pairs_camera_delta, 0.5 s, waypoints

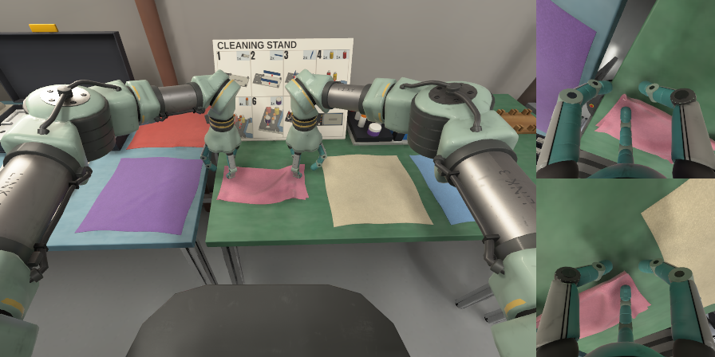R 103 -34 721, 8 67 74, 52 60 -61, 44, tips 0 -30 146, 26 15 146, -26 15 147. L -127 -32 719, -9 67 73, 48 -62 63, 44, tips 0 30 147, 26 -15 147, -26 -14 146. Base. Head 0 48. Camera 534, 0 -66 -75

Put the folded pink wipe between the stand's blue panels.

R: position x=-4 y=+1 z=+2 grip=-17 thumb thumb_x=+0 thumb_y=+8 thumb_z=+0 index index_x=-8 index_y=-4 index_z=+0 middle middle_x=+7 middle_y=-4 middle_z=-1 | L: position x=+4 y=+2 z=+1 grip=-17 thumb thumb_x=+0 thumb_y=-10 thumb_z=+0 index index_x=-8 index_y=+5 index_z=+0 middle middle_x=+7 middle_y=+3 middle_z=+0 | base forward=+0 left=+0 turn_left=+0.0 | head pan=+0.1 tilt=+0.0
